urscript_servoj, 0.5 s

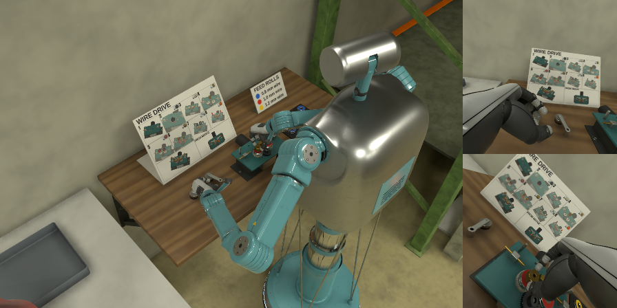R joints 33 8 -67 102 -2 -91 65, 401 18 122, 0 -1 -100, 100 4 0, 14, tips 15 25 124, 16 65 125, 7 43 71. L joints -40 59 7 118 58 -13 52, 350 315 157, 26 -70 -67, -94 -35 0, 22, tips 15 -29 125, 24 -66 126, 6 -65 126. Torso joints 468. Base. Camera -483 970 1461, 50 -46 -73, -67 -74 0
servoj([0.5823, 0.1420, -1.1669, 1.7748, -0.0275, -1.5892, 1.1355]) # right
rq_move(218) # right
set_thumb([0.015, 0.025, 0.124]) # right
set_index([0.016, 0.065, 0.125]) # right
set_middle([0.007, 0.043, 0.071]) # right
servoj([-0.6930, 1.0301, 0.1197, 2.0679, 1.0160, -0.2312, 0.9020]) # left
rq_move(197) # left
set_thumb([0.015, -0.029, 0.125]) # left
set_index([0.024, -0.066, 0.126]) # left
set_middle([0.006, -0.065, 0.126]) # left
set_torso([0.468])
set_base([0.000, 0.000, 0.0000])

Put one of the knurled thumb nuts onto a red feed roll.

servoj([0.8547, 0.3988, -1.2908, 1.6965, 0.8762, -0.9602, 0.0179]) # right
rq_move(214) # right
set_thumb([0.015, 0.024, 0.124]) # right
set_index([0.016, 0.066, 0.125]) # right
servoj([-0.6929, 1.0314, 0.1190, 2.0665, 1.0171, -0.2298, 0.9017]) # left
rq_move(196) # left
set_thumb([0.015, -0.029, 0.124]) # left
set_base([0.000, 0.000, -0.0003])
